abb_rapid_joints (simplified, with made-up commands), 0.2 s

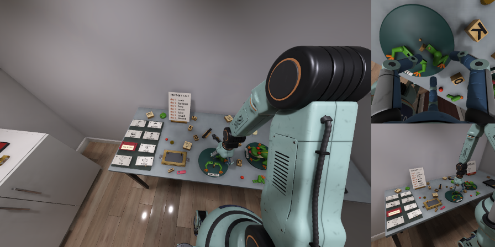R joints -7 34 132 -4 10 88, 355 40 58, 2 0 -100, 22 -98 1, 66, tips 0 -34 147, 39 23 146, -37 22 146. Torso joints 322. Base. Camera 42 218 766, 61 7 -79, 11 -99 0
MoveAbsJ [-6.5,33.9,131.8,-4.2,9.7,88.2], v10, fine, tool0;
g_MoveTo 65.7;
Set_thumb [0.0,-33.6,146.7];
Set_index [39.5,22.8,146.4];
Set_middle [-37.4,22.1,146.4];
Set_torso [321.9];
Set_base [0.0,0.0,0.0];

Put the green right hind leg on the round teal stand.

MoveAbsJ [-6.5,33.2,131.7,-3.9,10.6,87.8], v30, fine, tool0;
g_MoveTo 58.3;
Set_thumb [0.0,-36.1,146.8];
Set_index [32.5,18.8,146.4];
Set_middle [-31.4,18.1,146.4];
